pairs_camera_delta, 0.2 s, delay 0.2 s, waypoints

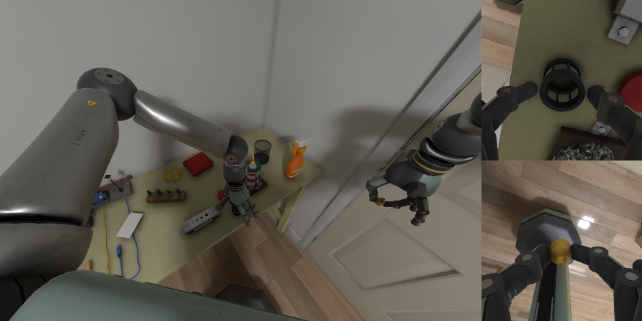R 400 113 454, 0 69 72, 85 38 -37, 13, tips 0 -17 144, 23 78 146, 0 14 145, -23 77 145. L -16 184 649, 0 69 72, -74 -49 47, 46, tips 0 33 145, 23 -82 143, 0 -30 146, -23 -81 143. Base. Head 10 46. Camera 641, 0 -69 -72

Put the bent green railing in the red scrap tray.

R: position x=+0 y=+0 z=+0 rotation rx=+0.0 ry=-0.2 rz=+0.2 grip=-13 thumb thumb_x=+0 thumb_y=+15 thumb_z=-6 index index_x=+0 index_y=+1 index_z=-1 middle middle_x=+0 middle_y=-24 middle_z=-12 ring ring_x=+0 ring_y=+0 ring_z=+0 | L: position x=+0 y=-14 z=-14 rotation rx=-0.2 ry=-0.1 rz=+0.0 grip=+14 thumb thumb_x=+0 thumb_y=+7 thumb_z=+0 index index_x=+0 index_y=-19 index_z=-13 middle middle_x=+0 middle_y=-9 middle_z=+0 ring ring_x=+0 ring_y=-20 ring_z=-13 | base forward=+0 left=+0 turn_left=+0.0 | head pan=-0.1 tilt=-0.1
